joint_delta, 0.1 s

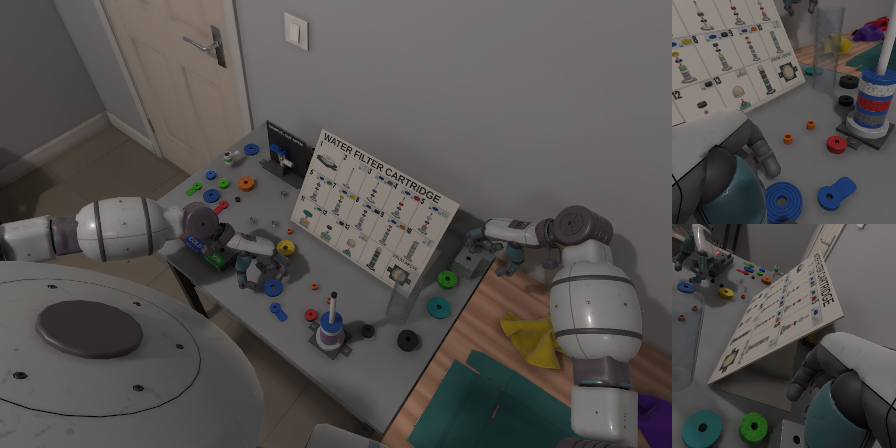R joints 59 52 -27 85 90 -82 -44, 718 -394 181, -10 6 -99, 50 86 0, 40, tips 22 16 146, 22 99 147, 9 55 93. L joints 69 59 -77 107 99 -40 -12, 544 138 39, -36 -30 -88, -64 76 0, 34, tips 24 -21 139, 24 -95 140, 9 -54 93. Torso joints 502. Base. Camera 69 -169 1063, 57 15 -81, 31 -95 4

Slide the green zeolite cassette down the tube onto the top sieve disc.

R519452470425502466397500t500500500i500500499m500500500 L500500500500499500502501t500499501i500500500m500500500 B500500500
